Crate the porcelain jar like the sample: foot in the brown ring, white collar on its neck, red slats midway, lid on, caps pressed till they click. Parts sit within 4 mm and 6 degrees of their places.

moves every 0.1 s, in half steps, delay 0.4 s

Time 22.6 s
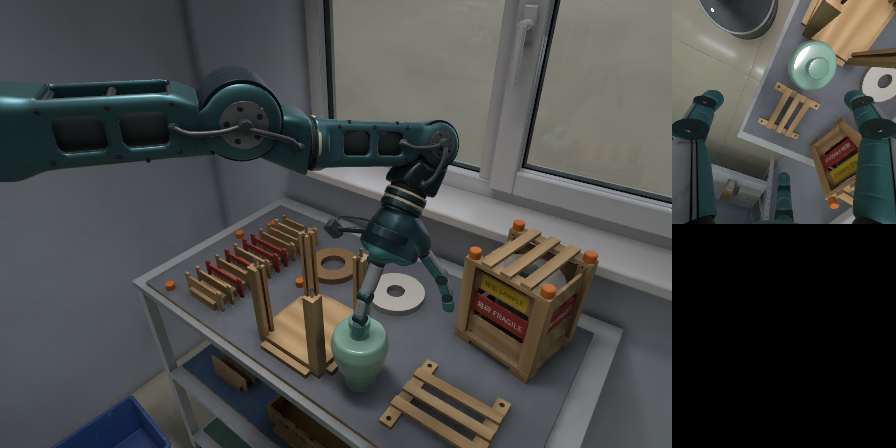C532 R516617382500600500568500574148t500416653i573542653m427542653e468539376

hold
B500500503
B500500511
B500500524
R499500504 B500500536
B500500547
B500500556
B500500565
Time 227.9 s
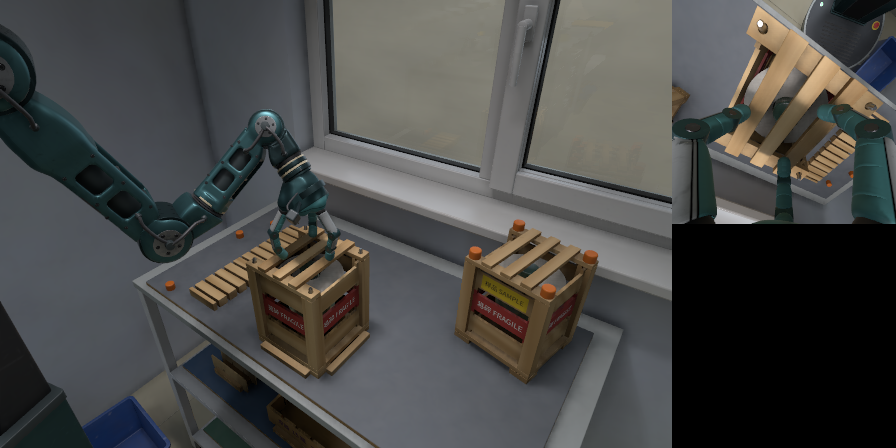C532 R478624439502600498417502556082t500451653i543525653m457525652e417605421

R468544618494446505500t500512500i489494500m511494500
R482578597496448505500t500513500i491495500m509495500
R495604576498450506500t500512500i495497500m505497500
R503622553498454506500t500505498i494497498m505497498
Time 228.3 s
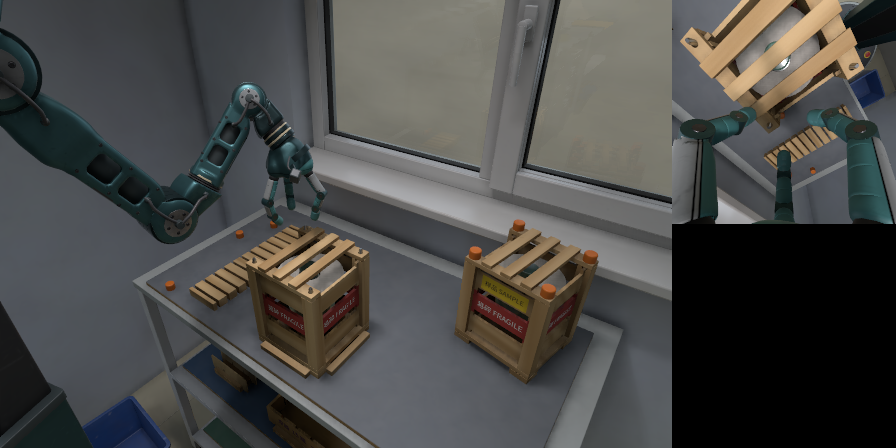C532 R471620460501600495403502526062t500457653i532519653m468519653e416602429

R508630538500456506500t500513495i482490492m517490492
R507630519505458506500t500504499i496498499m504498499
R505626504510462503500t500509498i492495497m509495497
R502610492513470500500t500496503i509505504m491505504
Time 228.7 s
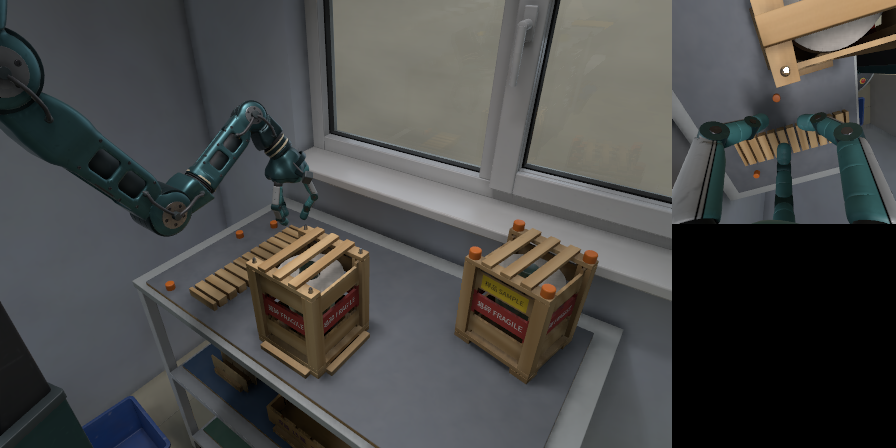C532 R467637479499600490401498489037t500472653i523513653m478513653e412602434

R500592485513478498500
R501568484513484498500
R500550485511488497500
R500526492509494498500
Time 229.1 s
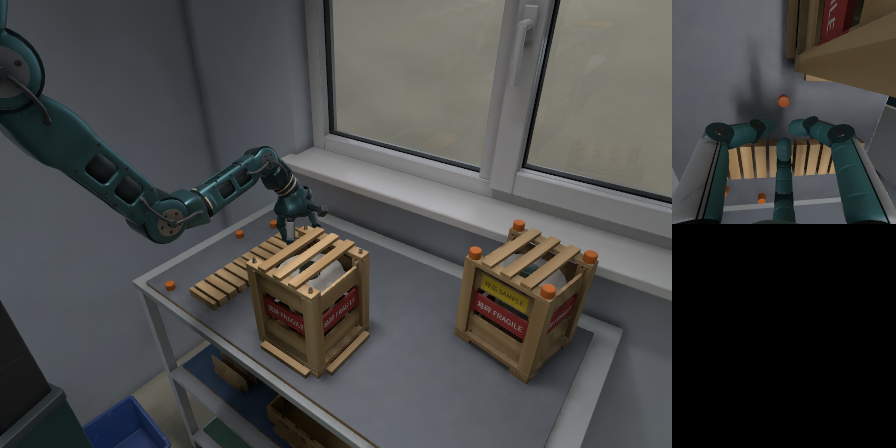C532 R468662483498600491408495460016t500481650i513508649m487507649e411604431

R499510498504498499500
hold
hold
R503518497
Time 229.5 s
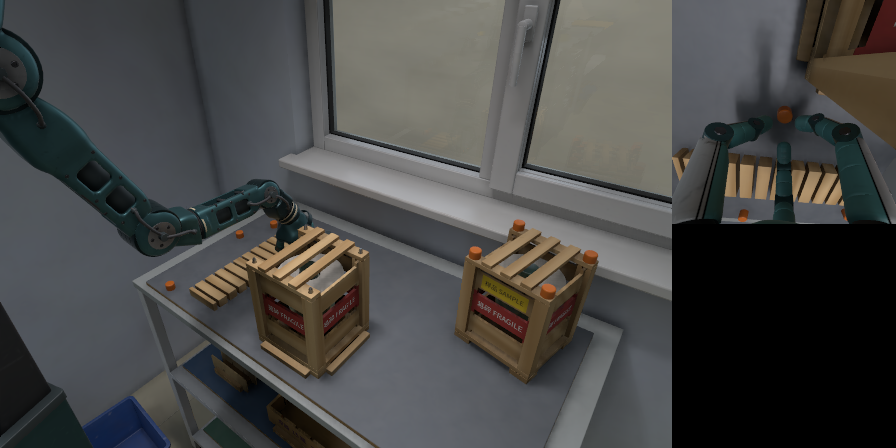C532 R468675480500600499413500450032t500476653i521512652m479512652e408606425

R504536495t500504500i498499500m502499500
R503544497t500506500i496498500m507496500
R502538501t500506500m506497500
R500522500t500506500i496498500
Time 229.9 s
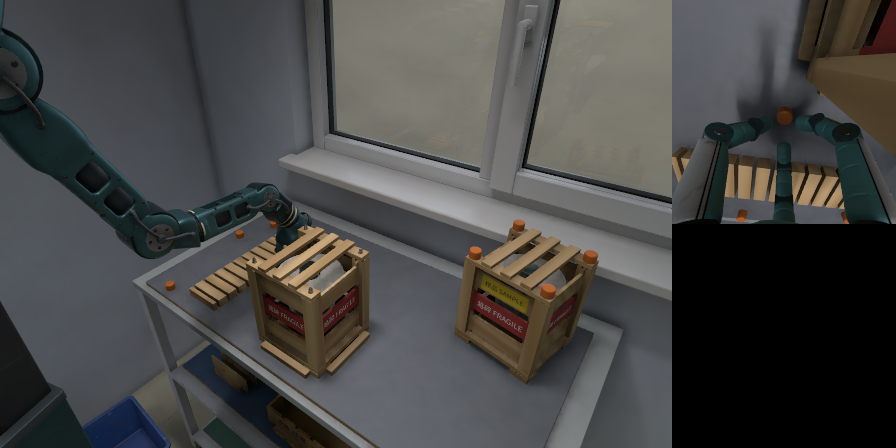C532 R468676480500600500413500450032t500475653i521512652m479512652e408607424

Ri496498500m504498500
Rt500502499i498499499m502499499
Rt500505497i493496497m507496497
Rt500509495i489494494m511494494
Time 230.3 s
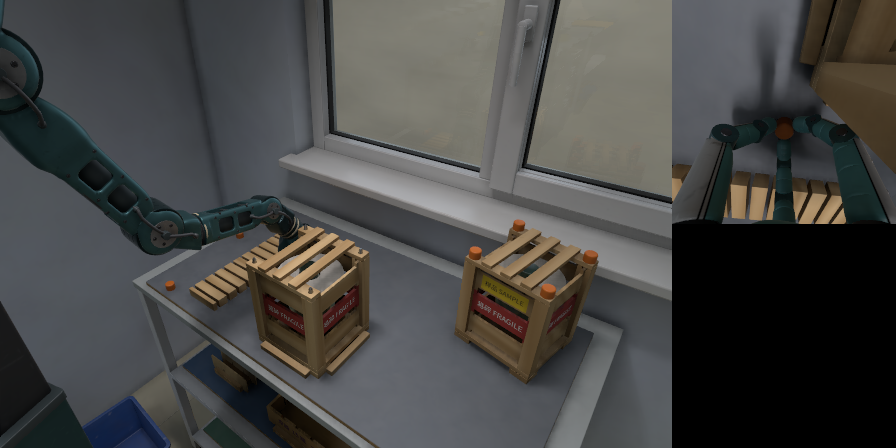C532 R469684480500600500413500450022t500481653i518510652m484509652e410606426

Rt500510495i488493493m513493493
hold
hold
R501474504498502499500
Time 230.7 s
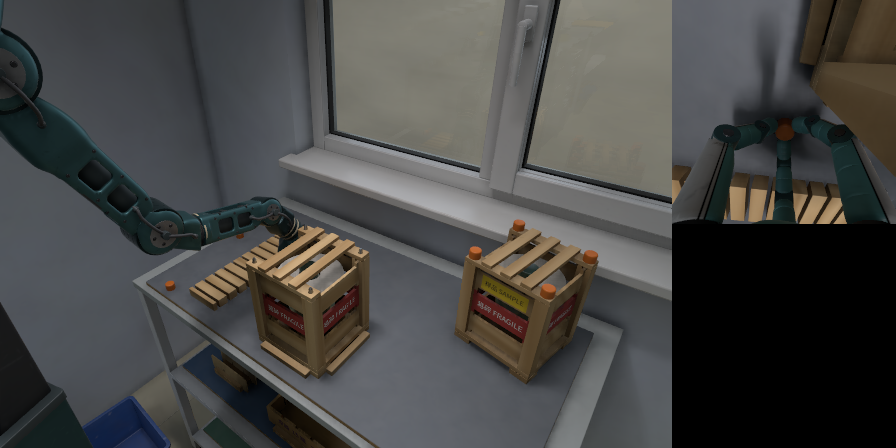C532 R469684479500600500413500450020t500483652i517510652m485509652e410606426

R502444509496504499500i489494495
R501416517493508496500
R498404520493514494500
R496392520495516494500
